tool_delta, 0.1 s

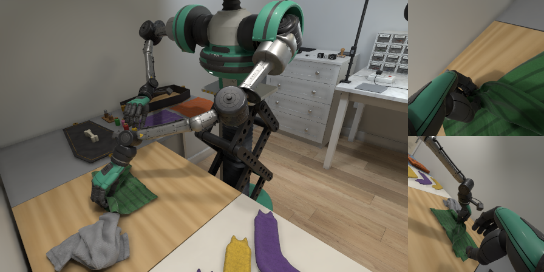R -286 427 853, -12 82 -56, -15 -57 -80, 34, tips 15 22 125, 21 71 125, 4 71 125, -12 72 122, -27 73 110. L -343 555 581, -2 100 -2, 79 3 61, 0, tips 17 -49 117, 21 -63 123, 4 -65 123, -13 -68 122, -28 -70 109. Base. Camera 1330, -2 50 87, 100 5 0

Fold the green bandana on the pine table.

R500500500500500500499t500500500i500500500m500500500r500500500l499499500 L500497500500500500499t500498500i500509498m500503500r500505500l500505500 B500500500
